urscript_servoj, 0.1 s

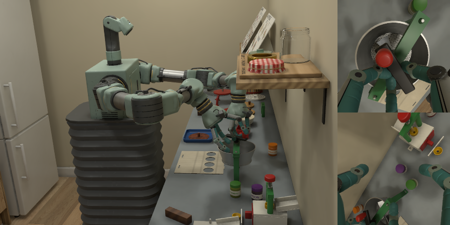R joints 101 59 -100 131 -154 96 48, 518 -286 258, 61 -9 -78, -79 0 -62, 95, tips 0 -55 146, 48 28 147, -48 27 147. L joints 82 2 -76 68 -135 115 -96, 542 -68 186, -5 -14 -99, -54 -83 15, 12, tips 0 22 146, 6 -9 140, -5 -9 140. Torso joints 452. Base. Camera 474 -1636 800, -13 94 -30, 99 12 -6
servoj([1.7571, 1.0323, -1.7368, 2.2792, -2.6819, 1.6824, 0.8401]) # right
rq_move(85) # right
set_thumb([0.000, -0.055, 0.146]) # right
set_index([0.048, 0.028, 0.147]) # right
set_middle([-0.048, 0.027, 0.147]) # right
servoj([1.4246, 0.0388, -1.3199, 1.1932, -2.3544, 2.0012, -1.6753]) # left
rq_move(233) # left
set_thumb([0.000, 0.022, 0.146]) # left
set_index([0.006, -0.009, 0.140]) # left
set_middle([-0.005, -0.009, 0.140]) # left
set_torso([0.452])
set_base([0.000, 0.000, 0.0000])

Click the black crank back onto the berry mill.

servoj([1.7555, 1.0315, -1.7361, 2.2729, -2.6786, 1.6781, 0.8371]) # right
set_thumb([0.000, -0.056, 0.146]) # right
set_index([0.049, 0.028, 0.146]) # right
set_middle([-0.048, 0.028, 0.147]) # right
servoj([1.4011, 0.0333, -1.3286, 1.1783, -2.3589, 1.9828, -1.6771]) # left
rq_move(222) # left
set_thumb([0.000, -0.012, 0.126]) # left
set_index([-0.017, 0.010, 0.118]) # left
set_middle([0.018, 0.010, 0.119]) # left
set_base([0.000, 0.000, -0.0003])
